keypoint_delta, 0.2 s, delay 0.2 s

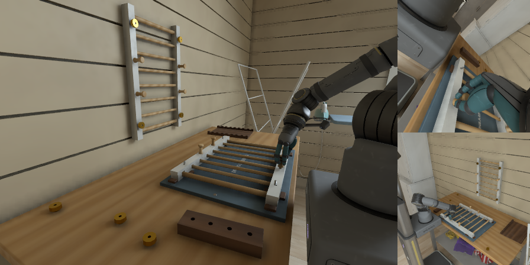R 268 238 578, -8 100 5, -74 -2 -67, 3, tips 13 30 104, 20 43 105, 5 49 105. Base. Camera 309, 0 24 97, 100 0 0

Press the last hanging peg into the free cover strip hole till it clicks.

R491502507514500483521501489t499507498i499498499m500495498
